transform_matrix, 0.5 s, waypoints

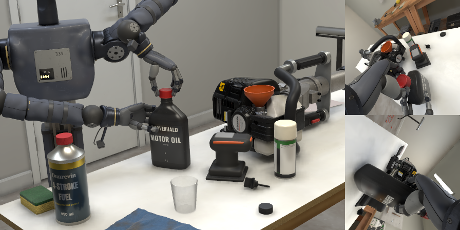R 412 321 137, 62 76 -17, -78 63 0, 56, tips 15 15 125, 21 87 128, 4 85 125, -12 85 122, -27 88 109. L 432 344 257, 0 0 -100, -22 -98 0, 36, tips 16 -21 124, 21 -72 126, 3 -73 125, -12 -67 121, -27 -68 109. Camera 2167 42 740, -94 17 -30, 20 98 -5
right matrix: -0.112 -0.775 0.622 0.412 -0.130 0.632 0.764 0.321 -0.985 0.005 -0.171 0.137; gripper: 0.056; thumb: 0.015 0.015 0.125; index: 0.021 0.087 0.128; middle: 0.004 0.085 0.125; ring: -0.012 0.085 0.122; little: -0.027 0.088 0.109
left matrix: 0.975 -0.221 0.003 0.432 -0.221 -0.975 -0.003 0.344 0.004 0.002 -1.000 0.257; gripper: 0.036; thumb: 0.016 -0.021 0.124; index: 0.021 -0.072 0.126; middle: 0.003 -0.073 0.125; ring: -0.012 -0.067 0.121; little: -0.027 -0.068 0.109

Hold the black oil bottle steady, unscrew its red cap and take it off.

right matrix: -0.114 -0.775 0.622 0.412 -0.129 0.633 0.764 0.321 -0.985 0.007 -0.172 0.137; gripper: 0.041; thumb: 0.014 0.039 0.120; index: 0.021 0.084 0.128; middle: 0.005 0.065 0.121; ring: -0.012 0.082 0.121; little: -0.027 0.089 0.109
left matrix: 0.910 -0.415 0.000 0.414 -0.415 -0.910 0.004 0.378 -0.002 -0.003 -1.000 0.291; gripper: 0.021; thumb: 0.016 -0.034 0.122; index: 0.020 -0.064 0.124; middle: 0.004 -0.066 0.123
